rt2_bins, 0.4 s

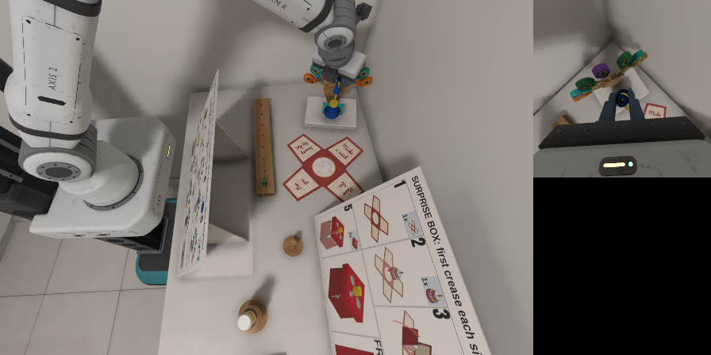R 671 236 165, 27 35 -90, 79 -61 0, 21. Camera 504 -273 636, -6 44 -90, 100 -1 -7

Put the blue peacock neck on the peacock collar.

0 128 128 122 128 126 128 213
